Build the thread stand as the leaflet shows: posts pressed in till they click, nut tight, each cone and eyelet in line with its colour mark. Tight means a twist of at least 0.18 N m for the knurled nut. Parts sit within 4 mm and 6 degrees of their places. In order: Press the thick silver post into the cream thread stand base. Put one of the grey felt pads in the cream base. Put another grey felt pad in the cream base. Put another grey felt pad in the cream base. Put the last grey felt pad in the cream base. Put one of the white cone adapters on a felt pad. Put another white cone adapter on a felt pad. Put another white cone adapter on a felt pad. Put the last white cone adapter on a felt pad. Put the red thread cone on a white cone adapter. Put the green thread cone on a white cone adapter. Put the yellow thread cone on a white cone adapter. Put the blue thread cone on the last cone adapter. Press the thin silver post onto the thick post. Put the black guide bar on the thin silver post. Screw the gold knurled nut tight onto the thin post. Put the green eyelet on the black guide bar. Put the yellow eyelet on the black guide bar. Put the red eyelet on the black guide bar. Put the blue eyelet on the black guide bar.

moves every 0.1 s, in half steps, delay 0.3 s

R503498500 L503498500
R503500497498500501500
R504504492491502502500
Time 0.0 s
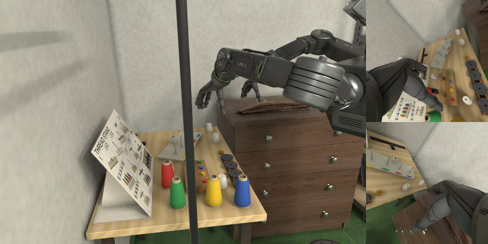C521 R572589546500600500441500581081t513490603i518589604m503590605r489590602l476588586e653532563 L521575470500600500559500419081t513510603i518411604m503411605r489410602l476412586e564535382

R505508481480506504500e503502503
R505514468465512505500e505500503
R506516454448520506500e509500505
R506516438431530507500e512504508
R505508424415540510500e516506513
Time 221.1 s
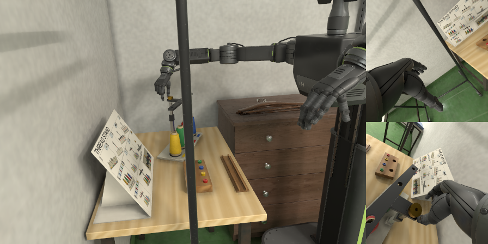C521 R472587563500600500456500410028t510510605i513565605m505536562r492534555l482533550e553542582 L570555379500600500599500514081t513510603i518411604m503411605r489410602l476412586e668515376

R506498498t504503500
Rt504504500
hold
Rt505504500
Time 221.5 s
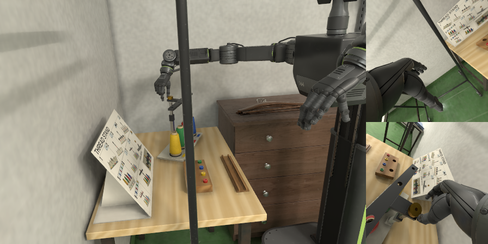C521 R472587563500600500456500410027t511512604i513565605m505536562r492534555l482533550e554542582 L570555379500600500599500514081t513510603i518411604m503410605r489410602l476412586e668515376

hold
Rt506504500
R508498501
R518498503t506505500
R527498504t507505500
R534498498
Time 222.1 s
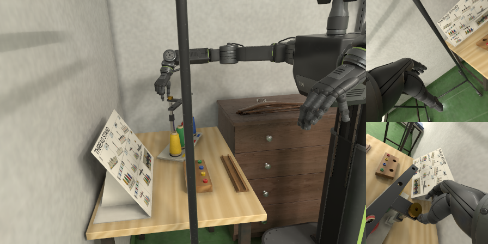C521 R472587563500600500457500410026t511512604i513565605m505536562r492534555l482533550e554542583 L570555379500600500599499514081t513510603i518411604m503410605r489410602l476412586e668515376

R534498488t509504500
R529498476t510505500
R517498468t509507500e506494511
R503498466t505508499
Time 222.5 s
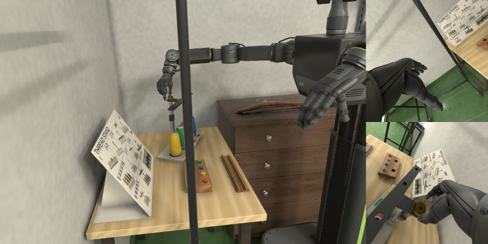C521 R476587564500600501457501410028t511511605i513565605m505536562r492534555l482533550e558542590 L570554380500600500599500514081t513510603i518411604m503410605r489410602l476412586e668515376

R490500472t501504499
R482500481t496499500
R477500491t494496500
R476498502t494496501
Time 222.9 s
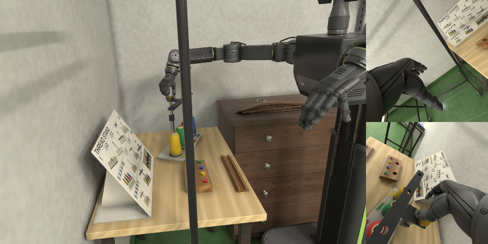C521 R477587558500600501456500410021t519517604i513565605m505536562r492534555l482533550e558541590 L570555379500600500599499514081t513510603i518411604m503410605r489410602l476412586e668515376

R476498512t493496500
R479500522t492495500
R488502530t491493500
R501502536t491491500
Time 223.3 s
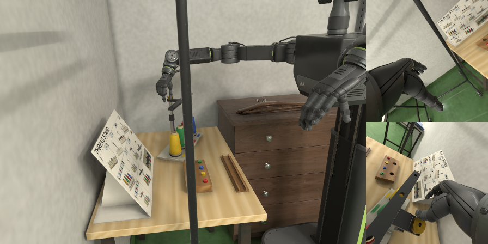C521 R473586557500600500456500410020t518518604i513565605m505536562r492534555l482533550e554542584 L571555379500600500599500514081t513510603i518411604m503410605r489410602l476412586e668515376

R513502535t493489500
R524502529t497487501
R531500519t501488501
R534498503t504493501
